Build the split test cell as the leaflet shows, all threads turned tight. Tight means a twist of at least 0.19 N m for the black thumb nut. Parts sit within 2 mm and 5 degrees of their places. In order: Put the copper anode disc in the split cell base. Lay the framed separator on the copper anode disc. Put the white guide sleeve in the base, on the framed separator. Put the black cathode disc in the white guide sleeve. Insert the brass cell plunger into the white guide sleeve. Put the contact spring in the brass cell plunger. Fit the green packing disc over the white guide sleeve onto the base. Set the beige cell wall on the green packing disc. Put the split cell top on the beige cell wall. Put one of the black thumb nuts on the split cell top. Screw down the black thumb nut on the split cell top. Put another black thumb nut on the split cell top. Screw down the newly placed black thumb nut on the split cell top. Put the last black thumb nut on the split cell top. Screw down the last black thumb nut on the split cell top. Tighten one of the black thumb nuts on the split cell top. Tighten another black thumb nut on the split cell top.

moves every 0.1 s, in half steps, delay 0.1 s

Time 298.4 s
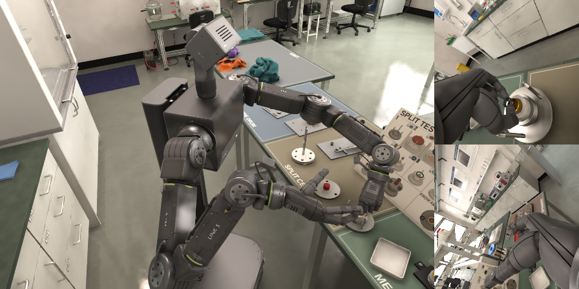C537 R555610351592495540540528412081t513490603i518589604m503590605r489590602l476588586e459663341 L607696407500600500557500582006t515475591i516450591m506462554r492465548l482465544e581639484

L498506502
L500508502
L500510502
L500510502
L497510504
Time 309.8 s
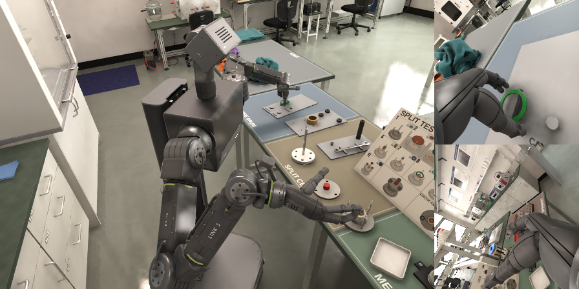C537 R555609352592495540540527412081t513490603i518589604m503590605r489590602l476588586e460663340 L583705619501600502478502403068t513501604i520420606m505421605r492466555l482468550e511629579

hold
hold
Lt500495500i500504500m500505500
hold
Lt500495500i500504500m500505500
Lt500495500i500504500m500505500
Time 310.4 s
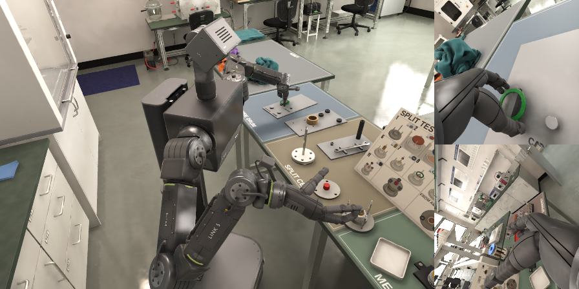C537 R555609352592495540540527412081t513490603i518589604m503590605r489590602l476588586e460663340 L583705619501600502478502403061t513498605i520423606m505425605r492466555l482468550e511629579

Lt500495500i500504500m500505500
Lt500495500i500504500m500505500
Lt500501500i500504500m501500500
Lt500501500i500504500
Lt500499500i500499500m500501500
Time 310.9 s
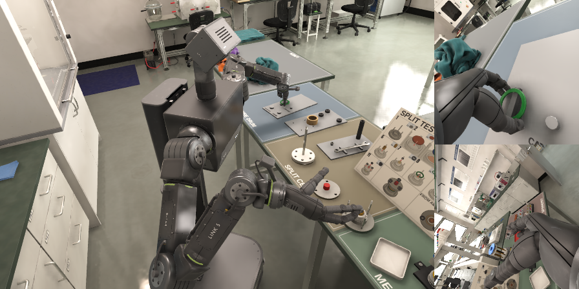C537 R555609352592495540540527412081t513490603i518589604m503590605r489590602l476588586e460663340 L583705619501600502478502403053t513495604i520430606m506429605r492466555l482468550e511629579

Lt500492500i500501500m500503500
Lt500487500i500503500m500505499r500500497l501500498
Li500505500m500506499
Li500506500m500507499
Lr500500498l501500498
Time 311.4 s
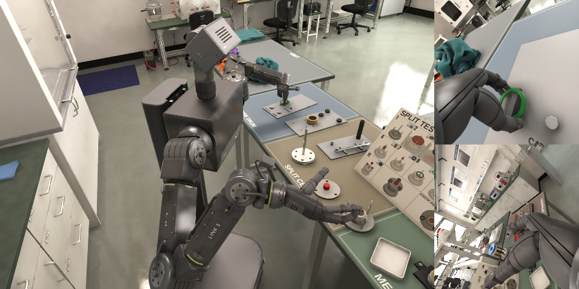C537 R555609352592495540540527412081t513490603i518589604m503590605r489590602l476588586e460663340 L583705619501600502478502403050t513492605i520429606m506429605r492466552l483468548e511629579

Lr500500498
Lt501489499r499500498l500500498
hold
Lr500500498l500500498
hold
L498492500
L498482498r500499498l500499499
L499464494
L502450486500502500500
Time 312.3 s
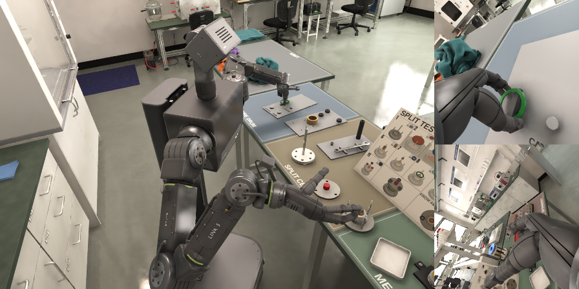C537 R555609352592495540540527412081t513490603i518589604m503590605r489590602l476588586e460663340 L583704619501600502478502403050t513493605i520430606m506430605r492466548l482467544e510629579

L514448462500508500500
L525456433500514500500
L538470403500522500500
L547482384500526500500e512498500
L551488372500528500500e522504500
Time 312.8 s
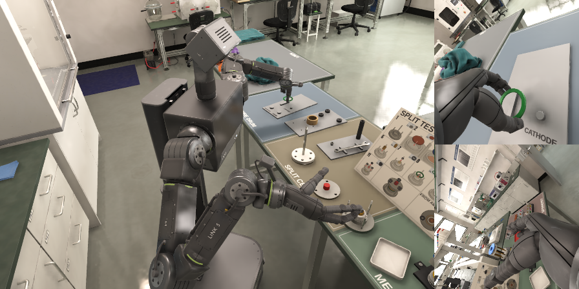C537 R555609352592495540540527412081t513490603i518589604m503590605r489590602l476588586e460663340 L588695607501600502469502405050t513493605i520430606m506430605r492465548l482467544e509627579

L552492369498530500500
L554490367498530500500
L552492367498530502500
L550492366500530502500
L546492364500530500500
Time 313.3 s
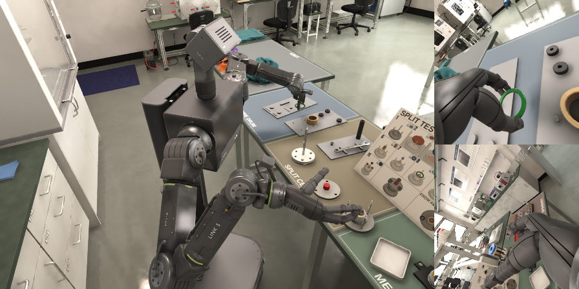C537 R555610352592495540540527412081t513490603i518589604m503590605r489590602l476588586e460663340 L599694580501600502450502413050t513493605i520430606m506430605r492465548l482467544e518627578

L536490362498530500500
L527490360498530500500
L519490359498530500500
L515490357498530500500
L515492357498530500500
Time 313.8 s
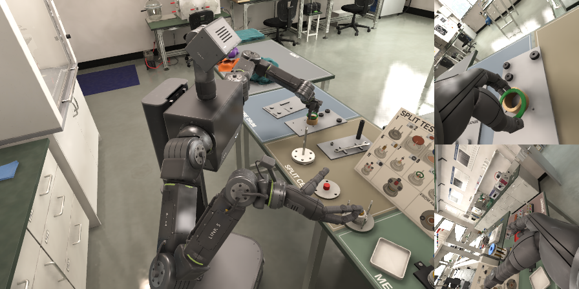C537 R555610352592495540540527412081t513490603i518589604m503590605r489590602l476588586e460663340 L606692551501600502433502426050t513493605i520430606m506430605r492465548l482467544e532625575

L514492361498530502500
L512494378498526502500
L508494400498520502500e564496470
Re500500500 L506494422500516500500e558484469
L506492426500516500500
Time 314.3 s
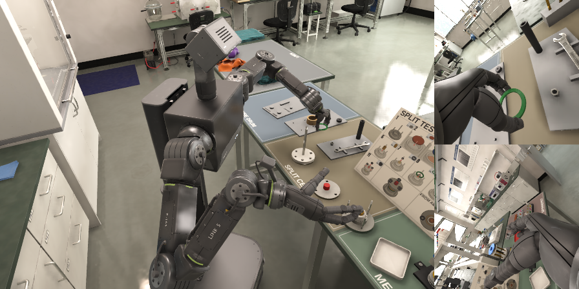C537 R555610352592495540540527412081t513490603i518589604m503590605r489590602l476588586e460663340 L609691525500600501420501440050t513492605i520430606m506430605r492465548l482467544e547625569

L511490409500520498500
L513488383500524500500
L514490364500528500500
L515492357500530500500e596460404
L513492356498530500500e587458399
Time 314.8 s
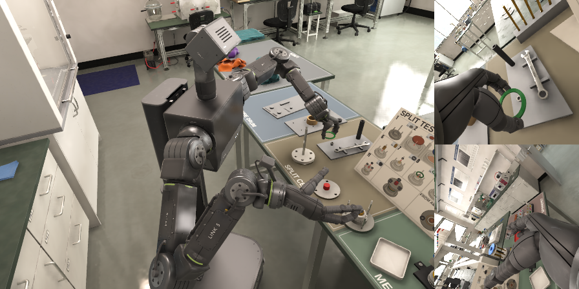C537 R555610352592495540540527412081t513490603i518589604m503590605r489590602l476588586e460663340 L611690506501600501413501451050t513492605i520430606m506430605r492465548l482467544e560619559

L515490359498530500500e578462393
L513490358498530502500e568470391
L513490358500530502500
L509490358498530502500
L505490357498530500500t502489499i498505499r499499499l500499499
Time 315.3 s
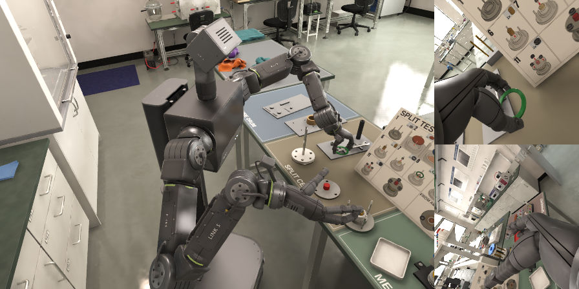C537 R555610352592495540540527412081t513490603i518589604m503590605r489590602l476588586e460663340 L614688473500600501404500473050t513492605i520430606m506430605r492465548l482467544e579612532

L495490357498530500500e536496392
L486490358498530500500e528494387
L478492359498530500500e520494386
L476492360498530500500t499489499i500505500r500499500l500499500
L476490360498530500500
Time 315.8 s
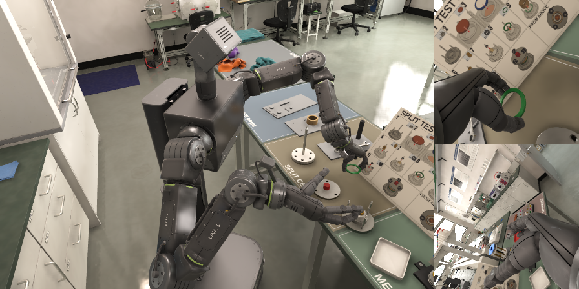C537 R555610351592495540540527412081t513490603i518589604m503590605r489590602l476588586e460663340 L613686443500600501400500494050t515493605i519430605m506430605r491464547l482466543e584611509

L478490361498530500500
L477492365498530500500e496510396
L478492371498528500500e490508397
L480492396498522500500
L486494425498516500500
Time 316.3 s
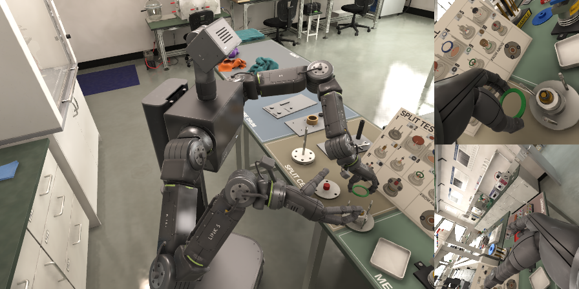C537 R555610351592495540540528412081t513490603i518589604m503590605r489590602l476588586e460663340 L608685415500600501401499515050t514493604i520430605m506430605r491464547l481465543e583612487

L492496460
hold
L500498498498502498500
L500498502
Lt499489499
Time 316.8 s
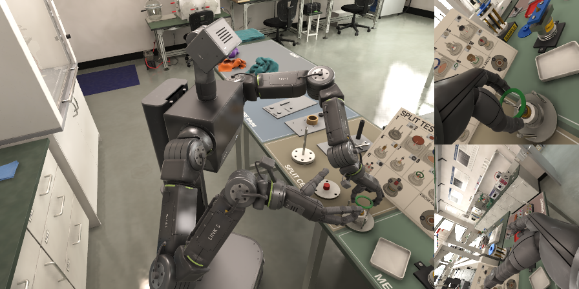C537 R555610351592495540540527412081t513490603i518589604m503590605r489590602l476588586e460663340 L607684407500600500402500520050t514493604i520430605m506430605r491464547l481465543e583613483

hold
hold
hold
L499498506
L499498508
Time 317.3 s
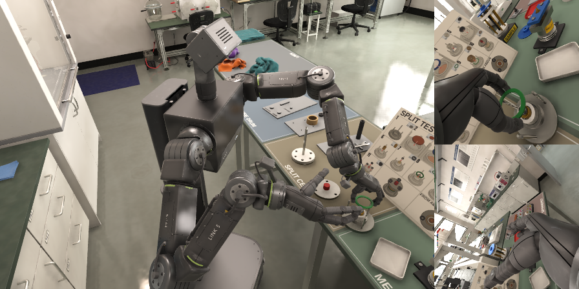C537 R555610351592495540540528412081t513490603i518589604m503590605r489590602l476588586e460663340 L607684407500600500402500521050t513493604i520430605m506430605r491464547l481465543e583613483

hold
hold
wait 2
L500508502
L500518502
L498536502
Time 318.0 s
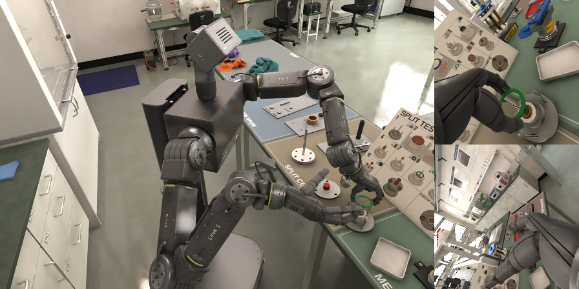C537 R555610351592495540540528412081t513490603i518589604m503590605r489590602l476588586e460663340 L607685407500600500402500520050t513493604i520430605m506430605r491464547l481465543e583614484

L498548502
L498552502e499528484
L498548502
L498536502500500500500
L497524504
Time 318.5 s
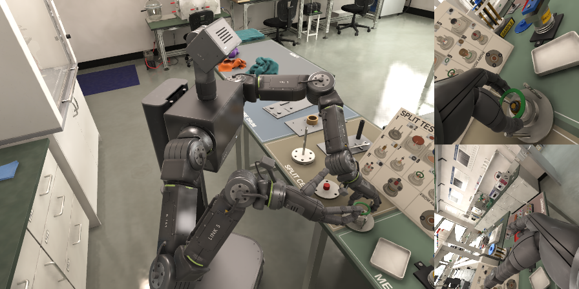C537 R555610351592495540540528412081t513490603i518589604m503590605r489590602l476588586e460663340 L607694407500600500402500520050t513493604i520430605m506430605r491464547l481465543e583619481

hold
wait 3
L500500502
hold
L500504502
L498508502
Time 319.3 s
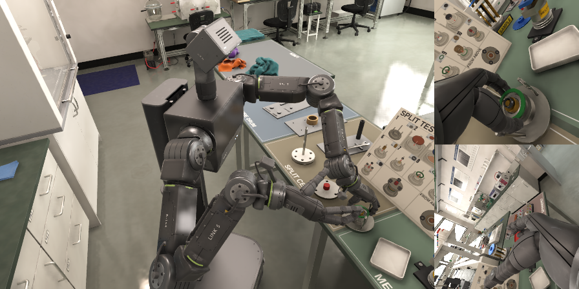C537 R555610351592495540540528412081t513490603i518589604m503590605r489590602l476588586e460663340 L607697407500600500402500520050t513493604i520430605m506430605r491464547l481465543e583620481

L498510502
L498512502
L499512504
L499512504
L499512504
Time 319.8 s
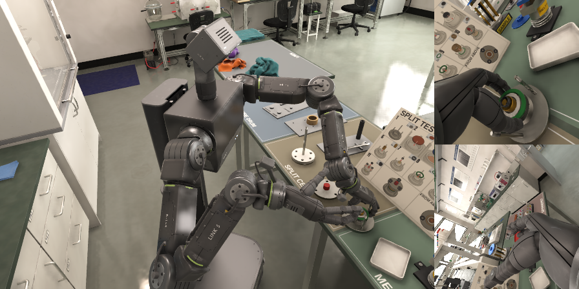C537 R555610351592495540540527412081t513490603i518589604m503590605r489590602l476588586e460663340 L607699407500600500402500520050t512493604i520430605m506430605r491464547l481465543e583622481

L498512502
L498512502
L498510502
L500508502
hold
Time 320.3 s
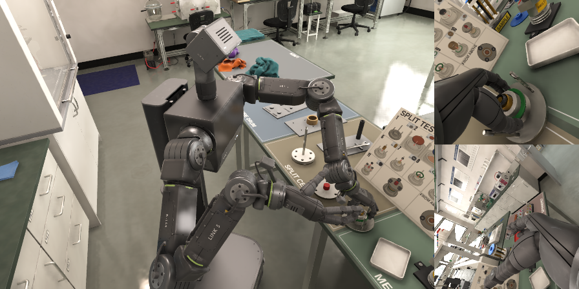C537 R555610351592495540540527412081t513490603i518589604m503590605r489590602l476588586e460663340 L607702407500600500402500520050t512492604i520430605m506430605r491464547l481465543e582624480

hold
L498498502
Lt502489500
hold
hold
hold
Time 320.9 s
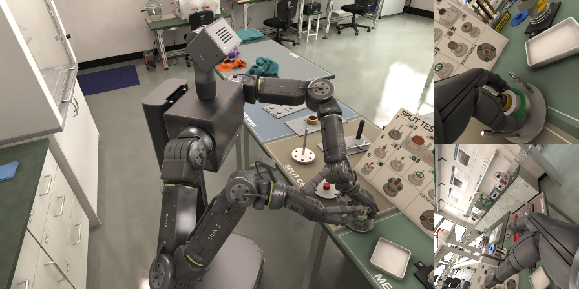C537 R555610351592495540540527412081t513490603i518589604m503590605r489590602l476588586e460663340 L607702407500600500402500520050t513492605i520430605m506430605r491464547l481465543e582624480

L499500504
Lt500493499i500503500m500504499
L497500504t500498500i500501500m500501500
Lt500501500i500499500m500499500
Lt500501500i500498500m500499500
Lt500502500i500498500m500498500
Lt500503500i500498500m500498500
Lt500504500i500496500m500495500r500500501l500500501
Lm500496500r500503503l501502504
Lr500501504l500501503
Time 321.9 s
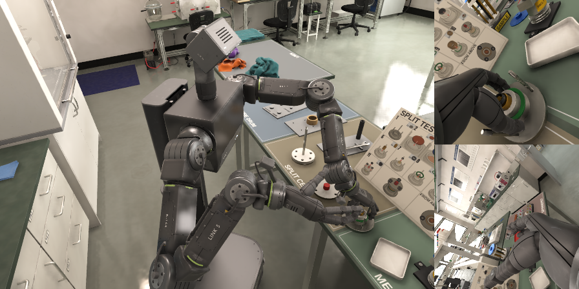C537 R555610351592495540540527412081t513490603i518589604m503590605r489590602l476588586e460663340 L607702407500600500402500520060t513497604i520425605m506424605r491464547l481465543e582624480

Lr500502504l501502504
Lr500501505l501501503
Ll501501503
Lr500500503
Ll500500501
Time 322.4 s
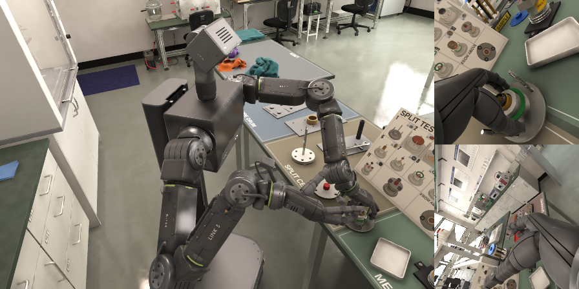C537 R555610351592495540540527412081t513490603i518589604m503590605r489590602l476588586e460663340 L607702407500600500402500520062t513498604i520424605m506423605r492467555l482467549e582624480

L500496502
L499488504
L499472504
L497448504
L497428508
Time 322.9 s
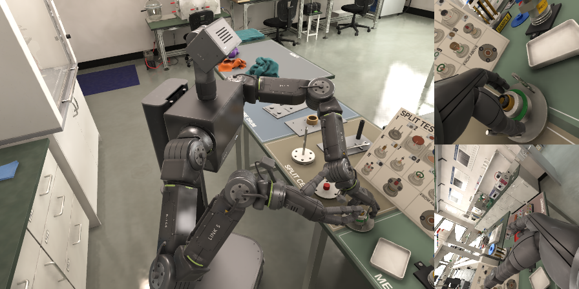C537 R555610351592495540540528412081t513490603i518589604m503590605r489590602l476588586e460663340 L607699407500600500402500520062t513498604i520424605m506423605r492466555l482467550e583622481

L499416520e504446527
L498424540t500503500i500497500m500497500
L500446573
L500472603
L500492626
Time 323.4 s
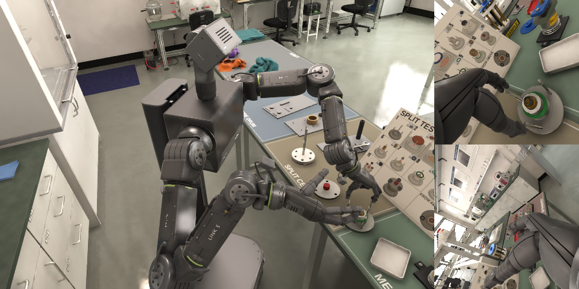C537 R555610351591495540540528412081t513490603i518589604m503590605r489590602l476588586e460663340 L607685417501600500402501520068t513501604i520421605m506420605r492466555l482467550e584612493

L500502638e500488628
L499508642e491492630
L499508642e482494635
L499510644e472500635
L499510644e462506636
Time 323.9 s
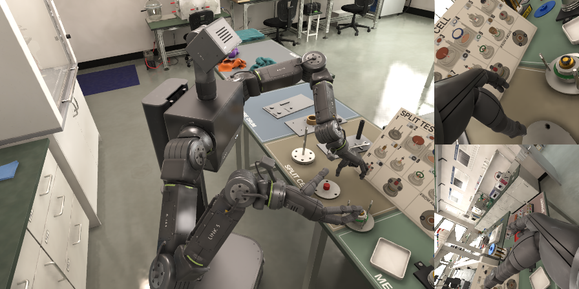C537 R555610351591495540540527412081t513490603i518589604m503590605r489590602l476588586e460663340 L607686445501600499402501521068t513501604i520421605m506420605r492466555l482467550e582611520

L499510644502502502500e449524642
L499508642e434540645
L499508642e421548641
L499508642500500500500
L498508639
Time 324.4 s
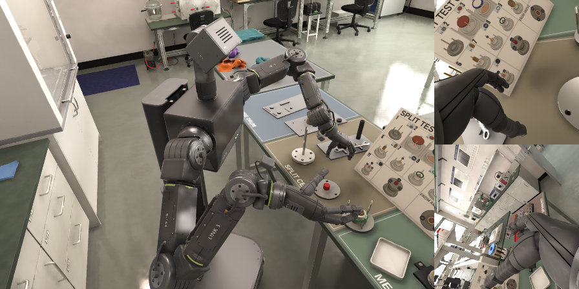C537 R555610352591495540540527412081t513490603i518589604m503590605r489590602l476588586e460663340 L608688475500600500402500522068t513501604i520421605m506420605r492466555l482467550e568618550

L500508640
L500508640
L499508642
L499508642
L499508642
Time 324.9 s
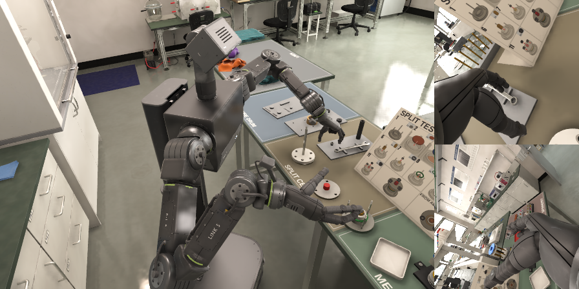C537 R555610352591495540540527412081t513490603i518589604m503590605r489590602l476588586e460663340 L608690501500600499402500522068t513501604i520421605m506420605r492466555l482467550e549624567

L500508640
L500506640
L500506640
L500506640502502498500
L499508642
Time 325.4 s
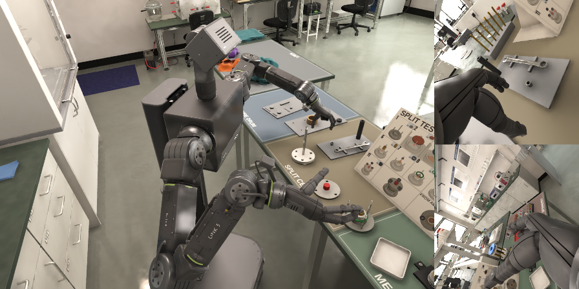C537 R555610352591495540540527412081t513490603i518589604m503590605r489590602l476588586e460663340 L609692533500600499402500522068t513501604i520421605m506420605r492466555l482467550e524629577

L498508639e448504508
L498506637e457506505
L498506625e469506503
L498504599e484504501
L499502569e490506500
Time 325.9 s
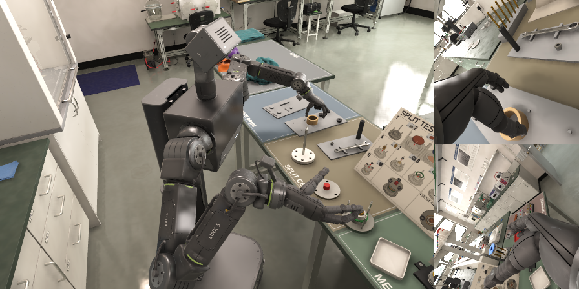C537 R555610352591495540540527412081t513490603i518589604m503590605r489590602l476588586e460663340 L609693560500600499403500522068t513501604i520421605m506420605r492466555l482467550e516629578

L500500538e500500500
hold
hold
hold
hold
hold
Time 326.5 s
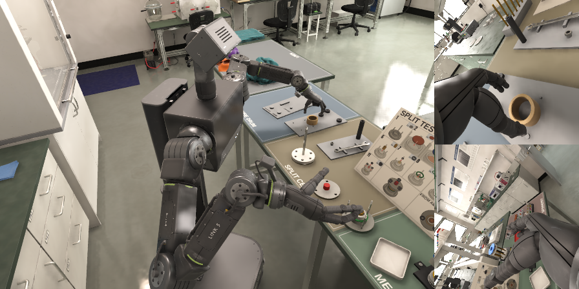C537 R555610352592495540540527412081t513490603i518589604m503590605r489590602l476588586e460663340 L609694565500600500403500522068t513501604i520421605m506420605r492466555l482467550e516629578

L496498497
L497498495
hold
L496498497
hold
hold
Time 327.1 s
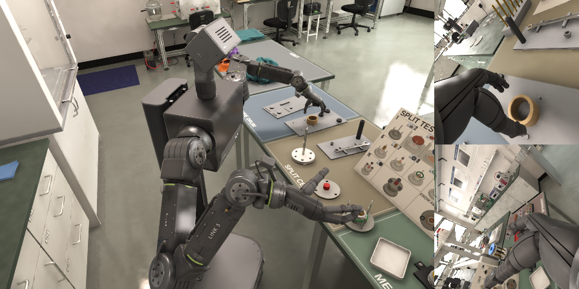C537 R555610352592495540540527412081t513490603i518589604m503590605r489590602l476588586e460663340 L609694565500600500403500522068t513501604i520421605m506420605r492466555l482467550e515629578

hold
L498506500
L498516500
L498532500
L498542500
L498542500
L498534500
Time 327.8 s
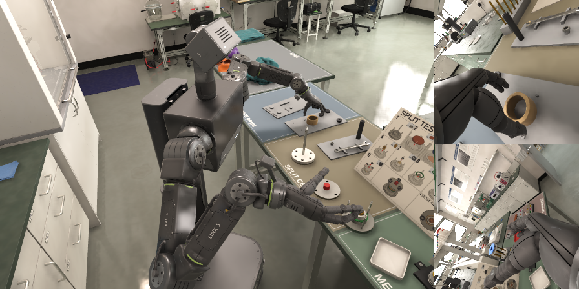C537 R555610352592495540540527412081t513490603i518589604m503590605r489590602l476588586e460663340 L609699565500600500403500522068t513501604i520421605m506420605r492466555l482467550e518629578

L498520500
L498510500500500500500
L498502500
hold
hold
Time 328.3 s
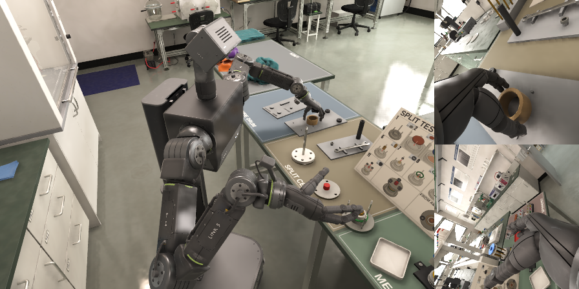C537 R555610352592495540540527412081t513490603i518589604m503590605r489590602l476588586e460663340 L609703565500600500403500522068t513501604i520421605m506420605r492466555l482467550e519629578

L498498500t500497500i500503500m500503500
Lt500495500i500505500m500505500
Lt500495500i500505500m500505500
Lt500495500i500505500m500505500
Lt500495500i500505500m500505500
Lt500495500i500505500m500505500
Lt500495500i500505500m500505500
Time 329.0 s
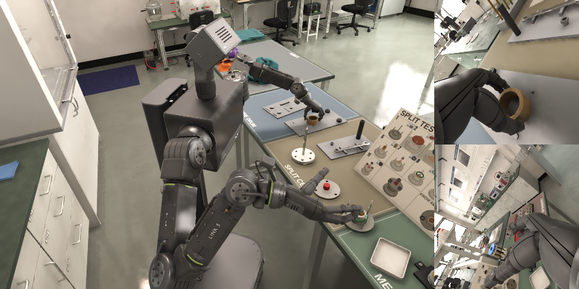C537 R555610352592495540540527412081t513490603i518589604m503590605r489590602l476588586e460663340 L609703565500600500403500522053t513494604i520429605m506428605r492466555l482467550e519629578

Lt500499500i500501500m500501500
Lt500494500i500502500m500502500r500500499
Lt500488500i500504500m500504499r500500498l500500498
Lt500486499i499506500m500505499r500500497l501500498
hold
Li499507500m500507499r500500498l501499498
Lt501488499r500500498
Lr500500498l500500498
hold
Lr500500498l500500498
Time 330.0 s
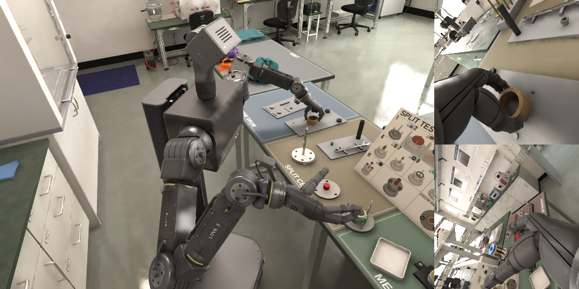C537 R555610352592495540540527412081t513490603i518589604m503590605r489590602l476588586e460663340 L609703565500600500403500522050t513492604i520430606m506430605r492467550l482467546e519629578

L498496500
L498490500e492504501
L498476498r500499498l500499499e490508500
L499458496
L501444480
L505442456
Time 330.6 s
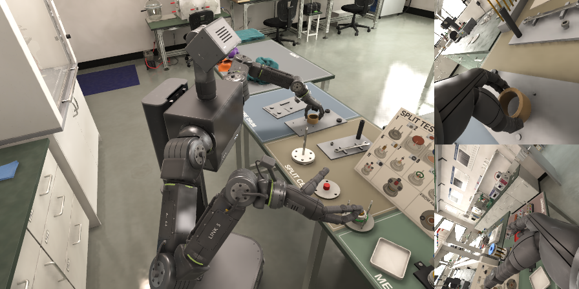C537 R555609352592495540540527412081t513490603i518589604m503590605r489590602l476588586e460663340 L609699564500600500403500522050t513492604i520430606m506430605r492466548l482466544e517630578

L510446425
L517454397
L522460378r500499499l500499499
L523464370e556496491
L521466368
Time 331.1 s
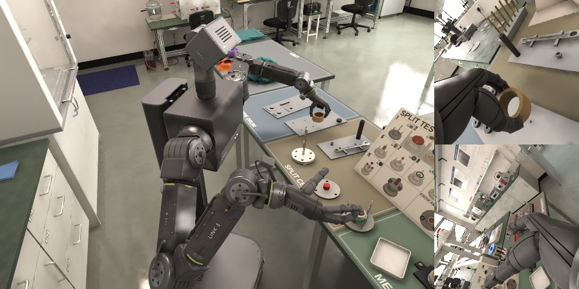C537 R555610352592495540540527412081t513490603i518589604m503590605r489590602l476588586e460663340 L612689546500600500403500522050t513492604i520430606m506430605r492465547l482465543e523627577

L521466368
L519470367
L518476365
L514484364
L510490364
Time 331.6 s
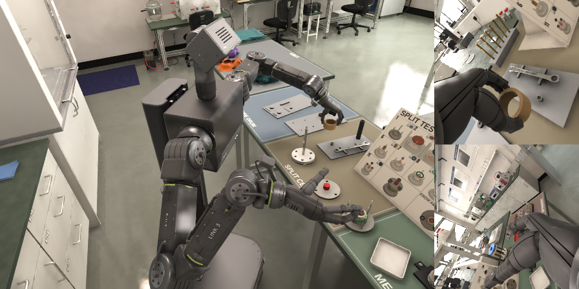C537 R555610352592495540540527412081t513490603i518589604m503590605r489590602l476588586e460663340 L617683519500600500402500522050t513492604i520430606m506430605r492465547l482465543e540625572

L504494363498498500500
L498496362e598482435
L490498363e595480426
L482498363e594482418
L475498364e589484411
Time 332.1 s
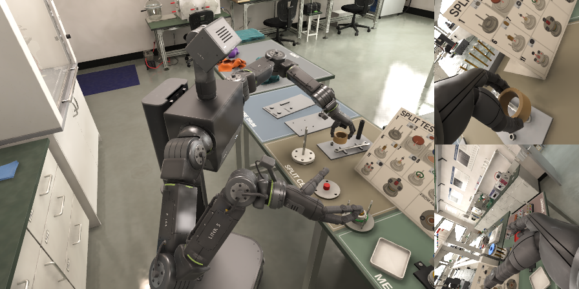C537 R555609352592495540540527412081t513490603i518589604m503590605r489590602l476588586e460663340 L617682490500600500402500521050t513492604i520430606m506430605r492465547l482465543e561621559

L469498365e584486404
L467498365
L469498365
L475496366
L481496365e559492372
